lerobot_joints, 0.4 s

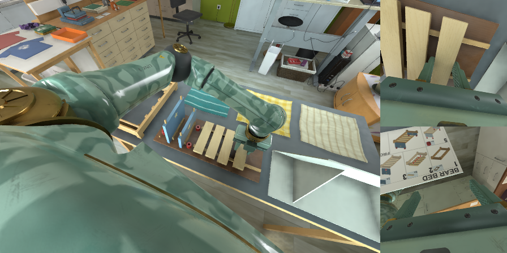R joints 141 38 -141 70 -111 130 -51, 479 -427 385, -20 -28 -94, 32 -93 20, 110. L joints 83 12 -104 94 104 -89 125, 404 10 44, 0 0 -100, 24 -97 0, 39. Torso joints 420. Base. Head 37 56. Camera 97 43 544, 44 34 -83, 60 -80 0
{"right_j1.pos": 140.7, "right_j2.pos": 38.4, "right_j3.pos": -140.8, "right_j4.pos": 70.1, "right_j5.pos": -111.4, "right_j6.pos": 130.0, "right_j7.pos": -50.8, "right_grip.pos": 100, "left_j1.pos": 83.0, "left_j2.pos": 12.5, "left_j3.pos": -104.3, "left_j4.pos": 94.0, "left_j5.pos": 103.9, "left_j6.pos": -88.8, "left_j7.pos": 124.5, "left_grip.pos": 35, "t1.pos": 419.7, "forward.pos": 0.0, "left.pos": 0.0, "turn_left.pos": 0.0, "pan.pos": 37.2, "tilt.pos": 56.2}

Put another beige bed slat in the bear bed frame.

{"right_j1.pos": 140.7, "right_j2.pos": 38.4, "right_j3.pos": -140.8, "right_j4.pos": 70.2, "right_j5.pos": -111.4, "right_j6.pos": 130.0, "right_j7.pos": -50.7, "right_grip.pos": 100, "left_j1.pos": 92.6, "left_j2.pos": 16.9, "left_j3.pos": -101.9, "left_j4.pos": 101.5, "left_j5.pos": 114.4, "left_j6.pos": -93.2, "left_j7.pos": 128.2, "left_grip.pos": 26, "t1.pos": 419.8, "forward.pos": 0.1, "left.pos": 0.2, "turn_left.pos": 0.0, "pan.pos": 37.2, "tilt.pos": 56.2}
